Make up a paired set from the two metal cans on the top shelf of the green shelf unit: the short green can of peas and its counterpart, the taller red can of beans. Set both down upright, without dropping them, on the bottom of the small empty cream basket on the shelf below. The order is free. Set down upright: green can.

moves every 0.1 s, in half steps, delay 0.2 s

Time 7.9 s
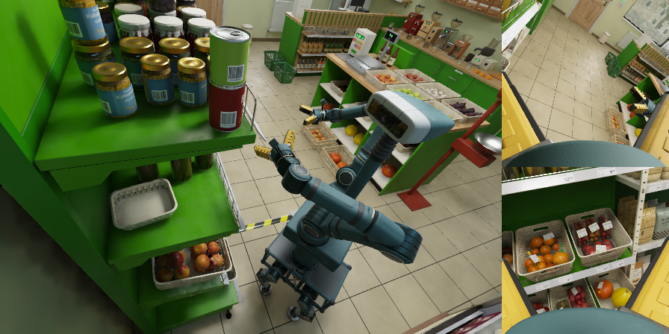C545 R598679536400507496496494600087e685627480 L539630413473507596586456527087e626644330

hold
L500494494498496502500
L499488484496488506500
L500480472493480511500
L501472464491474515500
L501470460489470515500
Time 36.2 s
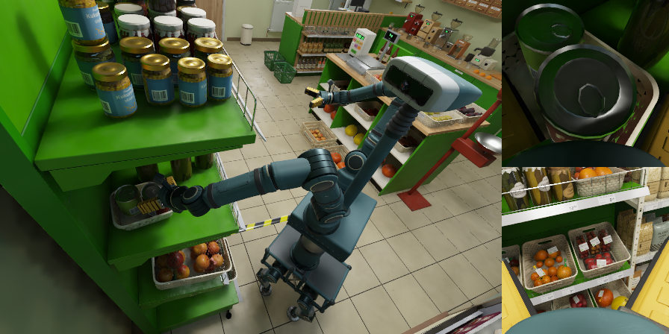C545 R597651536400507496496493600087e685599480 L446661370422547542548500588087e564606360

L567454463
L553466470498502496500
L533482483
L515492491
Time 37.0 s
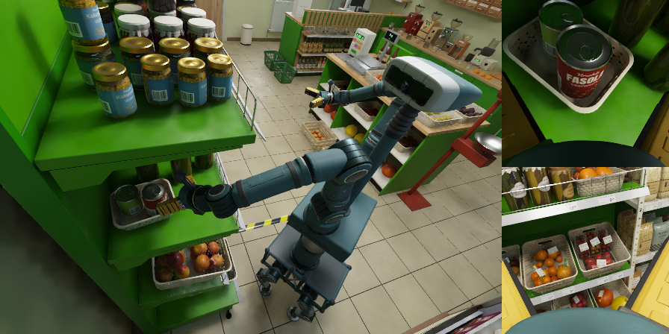C545 R598651536400507496496493600087e685599480 L463648361424550542549500587087e578600362

hold
L498502502
hold
L498500500
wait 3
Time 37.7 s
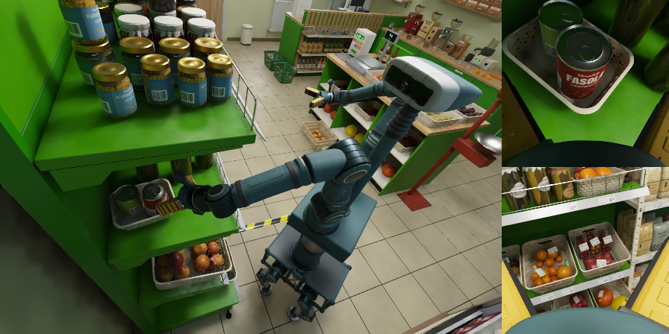C545 R598651536400507496496493600087e685599480 L463649361424550542549500587087e578600361

hold
hold
hold
hold
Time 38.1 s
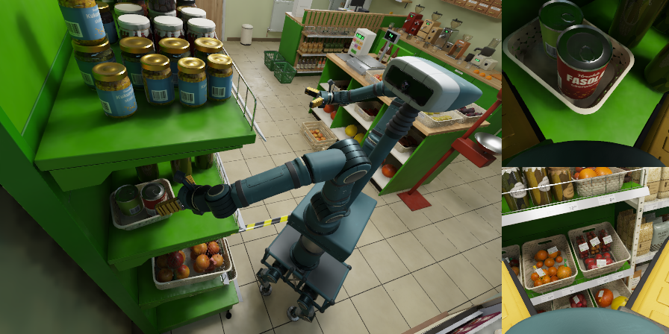C545 R598651536400507496496493600087e685599480 L463649361424550542549500587087e578600361

hold
hold
hold
hold
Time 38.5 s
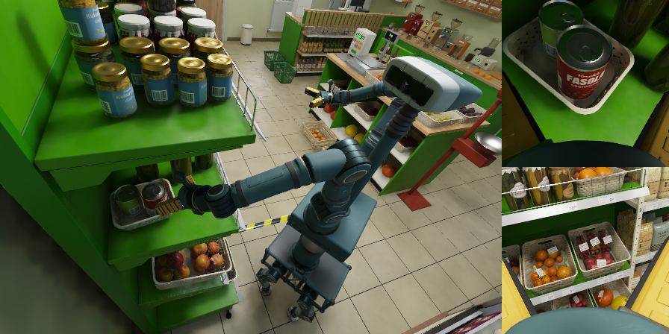C545 R598651536400507496496493600087e685599480 L463649361424550542549500587087e578600361

done
